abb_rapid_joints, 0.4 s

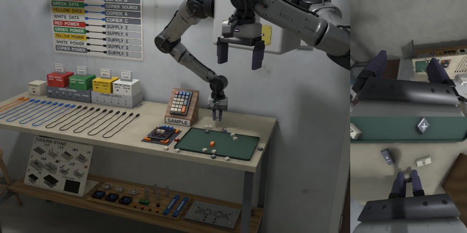R joints -33 54 -83 112 -32 -59 75, -166 -265 56, 0 0 -100, 47 -88 0, 18. L joints 77 41 -58 102 85 -115 57, 523 226 537, 0 0 -100, 0 -100 0, 94. Torso joints 587. Base. Camera 1516 783 800, -74 -58 -35, -62 79 1
T_ROB_R: MoveAbsJ [-33.1,54.3,-82.7,111.6,-31.9,-59.3,74.8], vmax, fine, tool0;
T_ROB_R: g_MoveTo 17.5;
T_ROB_L: MoveAbsJ [77.3,40.6,-57.8,101.9,84.9,-115.1,57.4], vmax, fine, tool0;
T_ROB_L: g_MoveTo 94.0;
Set_torso [586.8];
Set_base [0.0,0.0,0.0];

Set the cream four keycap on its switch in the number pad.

T_ROB_R: MoveAbsJ [-24.5,65.7,-79.4,119.0,-18.4,-53.5,72.2], vmax, fine, tool0;
T_ROB_R: g_MoveTo 13.7;
T_ROB_L: MoveAbsJ [77.4,40.6,-57.8,101.8,84.9,-115.2,57.4], vmax, fine, tool0;
Set_base [-0.1,0.0,0.0];
